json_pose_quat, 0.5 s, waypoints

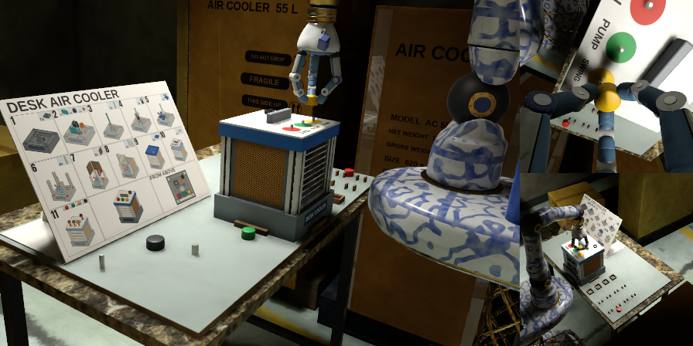R 372 92 286, 1 1 -100, 100 1 1, 22, tips 0 -18 146, 18 10 146, -16 9 147. Base. Camera -36 998 437, 48 -82 -32, -85 -52 6
{"arm": {"position": [0.372, 0.092, 0.286], "rotation": [0.001, 0.705, 0.709, 0.006], "gripper": 0.022, "thumb": [0.000, -0.018, 0.146], "index": [0.018, 0.010, 0.146], "middle": [-0.016, 0.009, 0.147]}, "base": [0.000, 0.000, 0.000]}

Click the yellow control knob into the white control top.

{"arm": {"position": [0.369, 0.086, 0.269], "rotation": [0.001, 0.705, 0.709, -0.001], "gripper": 0.007, "thumb": [0.000, -0.008, 0.142], "index": [0.005, 0.003, 0.140], "middle": [-0.003, 0.002, 0.140]}}
